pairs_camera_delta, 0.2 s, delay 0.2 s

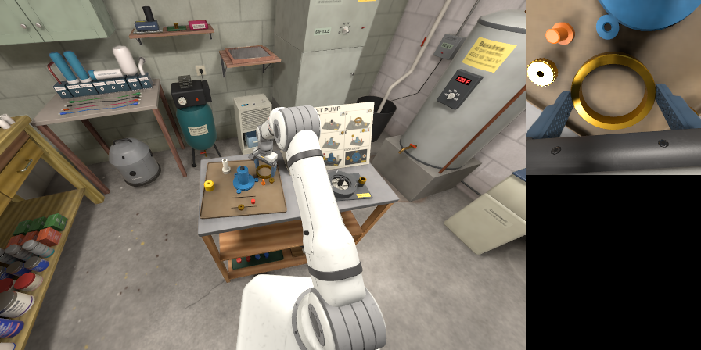R 11 -27 979, 0 68 74, -80 -44 40, 92. Base. Camera 730, 0 -67 -74

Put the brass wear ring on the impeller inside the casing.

position x=+8 y=-40 z=-47 rotation rx=-0.1 ry=-5.8 rz=-6.4 grip=-13
